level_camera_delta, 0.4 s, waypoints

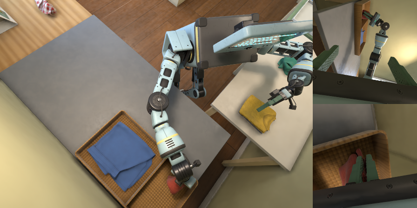R 277 956 -52, 30 93 -23, 68 -38 -63, 8. L 704 821 318, -84 21 -50, -22 -97 -5, 110. Base. Camera 1041, 13 93 34, 99 -14 0

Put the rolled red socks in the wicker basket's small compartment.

R475518520509499508496 L500500500500500500500 B500500500
